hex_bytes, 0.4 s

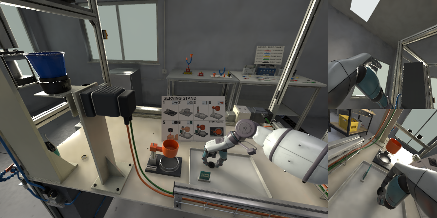R 243 563 492, -1 100 0, -96 -1 28, 14, tips 21 33 153, 23 81 154, 9 54 81. L -583 -169 168, -10 25 96, 67 73 -12, 119, tips 21 14 152, 30 -130 154, 6 -130 154. Base. Head 10 27. Camera 600, 0 45 89, 100 0 0

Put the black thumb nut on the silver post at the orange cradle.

8319344B68007FD7E4FFF80080080080080080080080A7EA800800800800800800000800800800800800800800800800800800800800800
